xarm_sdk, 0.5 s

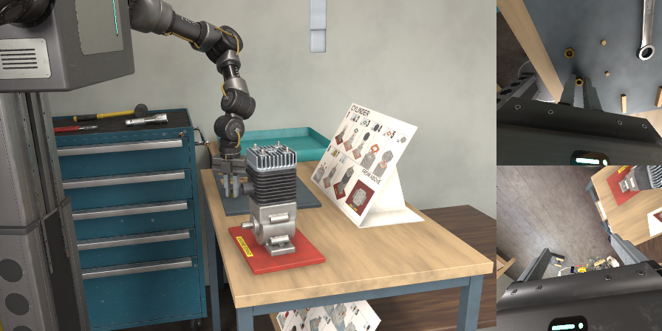R 585 -293 497, 0 0 -100, 0 100 0, 110. L 341 351 26, -1 0 -100, 97 -23 0, 15. Base. Camera 567 -980 518, -12 95 -29, 99 12 -4
right.set_servo_cartesian([585.2, -293.3, 497.4, 180.0, 0.0, 180.0])
right.set_gripper_position(850)
left.set_servo_cartesian([340.8, 350.6, 26.3, -179.7, 0.2, 76.8])
left.set_gripper_position(118)
base.move(0.0, 0.0, 0.0)

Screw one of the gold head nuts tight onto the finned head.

right.set_servo_cartesian([585.1, -293.3, 497.5, 180.0, 0.0, 180.0])
left.set_servo_cartesian([341.2, 349.8, 39.0, -179.7, 0.2, 77.6])
left.set_gripper_position(74)
base.move(0.2, 0.0, 0.0)
